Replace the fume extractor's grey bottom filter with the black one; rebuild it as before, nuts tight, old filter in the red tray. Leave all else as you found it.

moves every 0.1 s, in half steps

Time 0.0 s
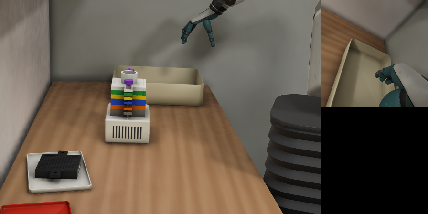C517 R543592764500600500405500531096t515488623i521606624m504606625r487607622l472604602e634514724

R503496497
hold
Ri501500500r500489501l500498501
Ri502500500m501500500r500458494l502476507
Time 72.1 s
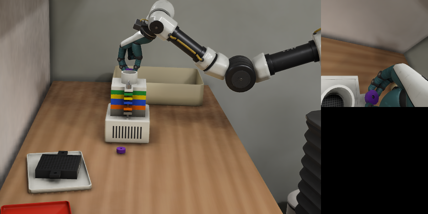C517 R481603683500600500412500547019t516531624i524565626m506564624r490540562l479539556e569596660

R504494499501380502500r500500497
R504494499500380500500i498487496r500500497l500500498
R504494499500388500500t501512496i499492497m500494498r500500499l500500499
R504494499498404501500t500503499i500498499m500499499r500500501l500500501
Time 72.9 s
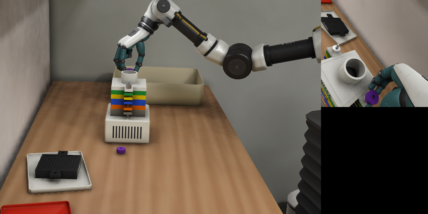C517 R481603684500600500409500460028t515526624i524570625m506569625r491540561l479540555e571589676

R503496497500586500500i500502500m500504500
R503498497498604501500m500501501r500500502
R503496497498612501500r500500502l500500502
R501496497500618500500
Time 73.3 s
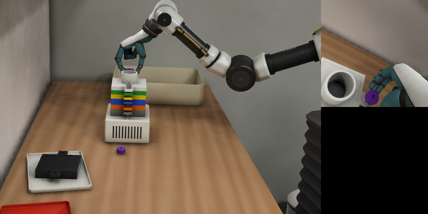C517 R481603683500600499404500529033t515524624i524571625m506571626r491540564l479540558e571597668

R501496497502618499500t500499501r500500502
R500496496502614499500l500499501
R503496497502610499500t500504501i500495500m500494500
R503494497502594499500t500505500
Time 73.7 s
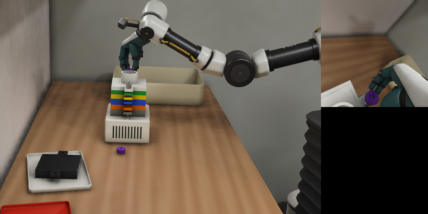C517 R481603683500600499451500587029t515524625i524569625m506568626r491540566l478539559e567590654

R504494499502572499500t500506500i500495500m501494500
R504494499500530500500i500497500m501498500
R504496499500492500500t501507498i499497499m500497498
R504496499500452500500t502514496i499494498m499493497r499500498l501501498
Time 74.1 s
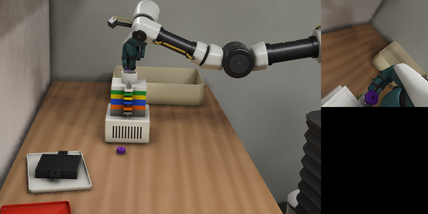C517 R481603683500600500464500593022t515529624i524566625m506565625r491540566l478539559e564583650

R504496499500424500500t502521493i498490497m499489495r499500497
R504496500501404502500l501501497
R504494500501390502500t501517495m500491497r500500497
R504494499503384501500t500514496i499492498m500493498r500500497l500500498
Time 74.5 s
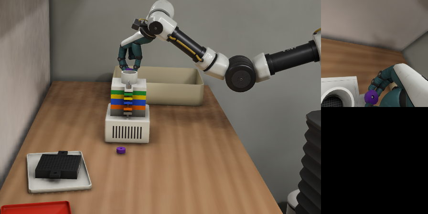C517 R481603683500600500420500559019t516530624i523565625m506563625r490540562l479540556e569596659

R504494499502384499500t500516495i499491497m500492497l500500498
R504496499500384500500t500518494i499489497m500491496r500500497l500500498
R504496499498384501500t500516495i499491498m500492497
R503494497498398501500t500506498i500497499m500497499r500501500l501500500
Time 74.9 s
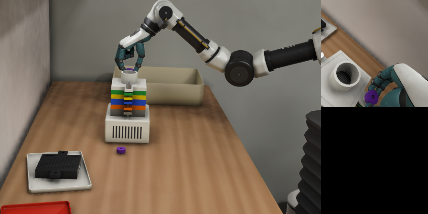C517 R481603684499600501403500476019t515531624i524566625m506564625r490540559l478540554e572595673

R503494497498420501500t501499500i500501500m500501500r500500502l500500501
R505496496498460501500t501497500i500503500m500503500
R505496496500500500500t501495500i500505500m500505500l500500501
R505496496499544498500
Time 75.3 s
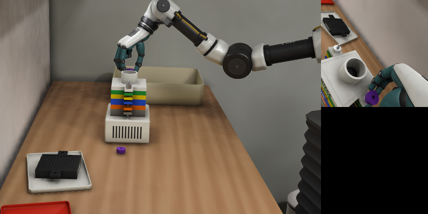C517 R481603684499600500410500457027t516526624i524569625m506568625r490540561l478540555e570589677

R503496497499578498500t500497500i500501500
R504496499500600500500t499498500i499500500m500502500r500500502l500500502
R503496497500612500500i499500500l501499503
R501496497500616500500i500501500r500500502
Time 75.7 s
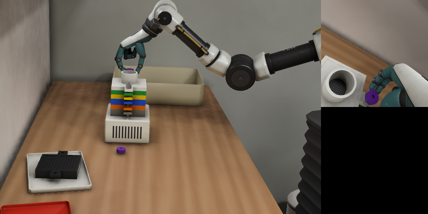C517 R481603683500600499403500523032t515524624i523570625m506570625r490540563l479540557e571597669

R501496497500618500500r500500502l501499502
R501496497502616499500r500500502l500500502
R503496497502614499500t500503500i500497500m500496500r500500502
R503494497502600499500t500504500i500496500m500495500
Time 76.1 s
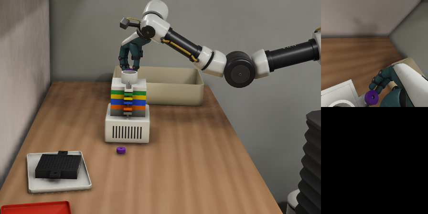C517 R481603683500600499447501585029t515525624i524570625m506569626r490540565l479539559e567591654

R504494499503582501500i500496500m500495500
R504494499503550501500t500503500i500496500m500495500
R504496499502522499500t500503500i500496500
Rt500503500i500496500m500499499
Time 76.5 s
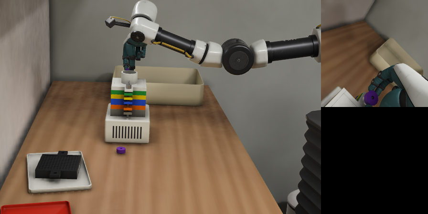C517 R481603683500600500475500597023t515527624i524565625m506565626r490540566l479539560e564580649

Rt500504499i500498499m500497498
Rt501512496i499495498m500493497r500501498l500500498
R504496499500496500500t501514496i499494498m500492497r500500497l501500497
R504494499500486500500t501514496i499493498
R504494499500470500500r500500497l501501497
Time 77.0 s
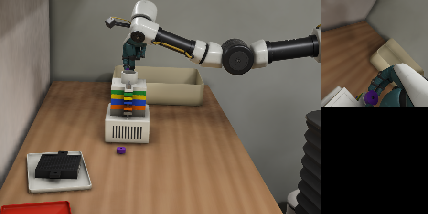C517 R481603683500600500472500596020t515529624i524565625m506564625r490540563l479539557e564581650

R504494499500444500500r500500497
R504494499500420500500m500492498l500500498
R504496499501400502500r500500497l500500498
R506496500500390500500
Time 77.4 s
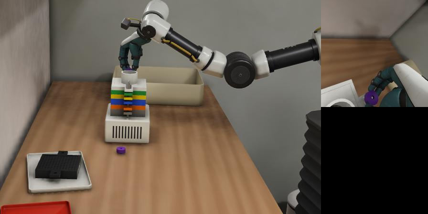C517 R481603683500600500430500572020t515529624i524565625m506564626r490540560l479540554e568593656

R506496498500384500500r500501497l500501498
R504496499500382500500t501514496m499491496l500501498
R504496499500382500500t501515496i499491498m499490496
R504496499500388500500t500512497i499494498m500493497
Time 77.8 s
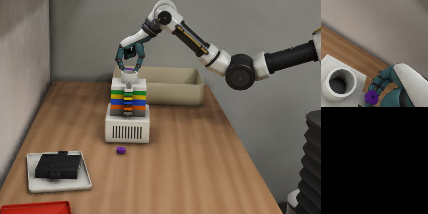C517 R481603684500600501400500500020t516530624i524565625m506564625r490541557l478541552e572596671

R504496499498404501500t500503499i500498499m500498499l500500501
R506496498498428501500t500499500i500502500m501502500r500500501
R506496498497468499500t500497500i500504500m500504500
R505496496499508498500t500496500i500504500m500504500
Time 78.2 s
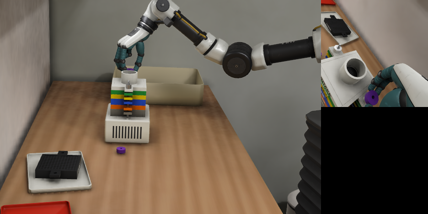C517 R481603684499600500412499452024t515528624i524567625m506567626r490541558l478541553e570588677

R505496496500552500500i500503500m500503500
R503496497500584500500i500501500m500503500r500500501l500499501
R504496499500604500500t500498500i500501500r500500502l500500502
R501496497500612500500l500500502
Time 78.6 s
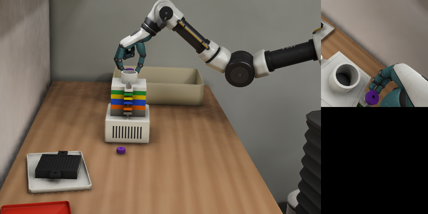C517 R481603683500600500400500498030t515525624i524570625m506571626r491541559l478540554e572596671

R501496497500618500500r500500502l500500502
R501496497500618500500r500500502
R503496497500616500500l500500502
R503496497502610499500t500503501i500496501m500494500r500499505l501499504
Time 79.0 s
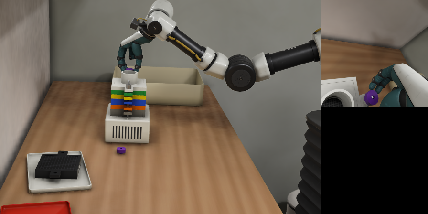C517 R481603683499600499428501569032t515524624i524570625m506571626r491541562l478540556e568594657

R503494497502596499500
R503494497502574499500t500504500i500496500
R504494499502536499500t500505500i500495500m500496500
R504494499502498499500t500503499i499497499m500497499
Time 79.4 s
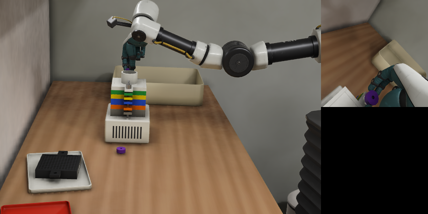C517 R481603683499600500471500596024t515528624i524566626m506567626r491540566l479539559e564582650

R504496500502456499500t500509498i499494499m500494498r499501498l500500498
R506496498500426500500t501516495i498491497m499491496r500500497
R506496498500404500500t501520493i498489496m499490495l501500497
R504496500500392500500r500500497
